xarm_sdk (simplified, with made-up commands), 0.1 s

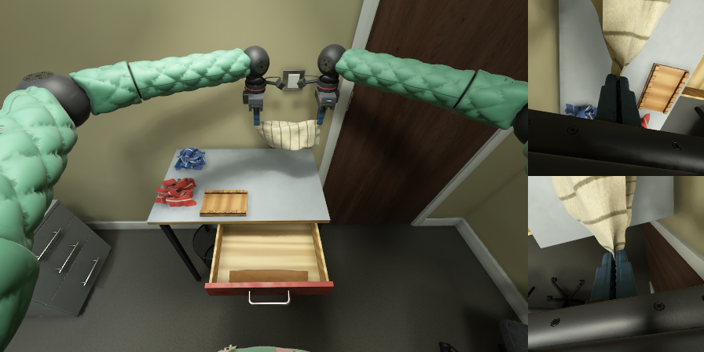R 859 -210 1067, 0 0 -100, 100 0 0, 3. L 857 26 1064, 1 0 -100, -100 1 -1, 2. Base. Head 0 46. Camera 147 -1 1514, 69 0 -73, 0 -100 0
right.set_servo_cartesian([858.7, -210.1, 1067.4, 179.9, -0.1, 89.9])
right.set_gripper_position(26)
left.set_servo_cartesian([857.4, 25.5, 1064.3, -179.5, 0.0, -90.3])
left.set_gripper_position(18)
base.move(0.0, 0.0, 0.0)
head.move(0.0, 45.9)

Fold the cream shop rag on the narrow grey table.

right.set_servo_cartesian([859.7, -210.4, 1066.1, 180.0, -0.1, 89.9])
right.set_gripper_position(21)
left.set_servo_cartesian([858.5, 25.1, 1062.5, -179.6, 0.1, -90.2])
left.set_gripper_position(17)
